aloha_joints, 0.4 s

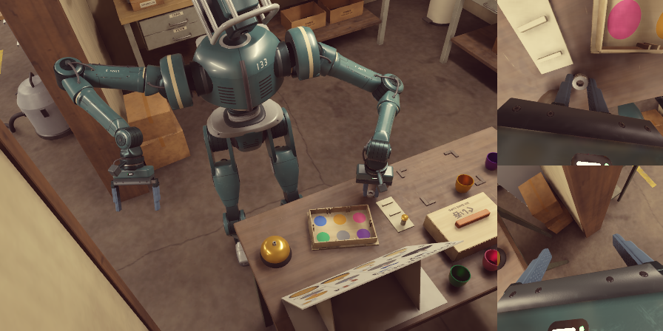R joints 24 111 -35 137 -118 52 68, 382 -406 206, 56 -15 -82, -26 -97 1, 110. L joints 30 58 -40 105 -118 92 9, 409 339 24, -1 1 -100, -40 -92 0, 27. Torso joints 423. Base. Camera 1180 -122 1145, -67 6 -74, 21 97 -11
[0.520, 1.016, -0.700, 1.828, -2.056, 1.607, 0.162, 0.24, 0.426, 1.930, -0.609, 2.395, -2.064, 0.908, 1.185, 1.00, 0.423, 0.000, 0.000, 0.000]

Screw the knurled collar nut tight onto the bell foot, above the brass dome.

[0.669, 0.969, -0.672, 1.897, -1.981, 1.803, 0.409, 0.15, 0.426, 1.930, -0.609, 2.394, -2.063, 0.908, 1.184, 1.00, 0.423, 0.000, 0.000, 0.000]
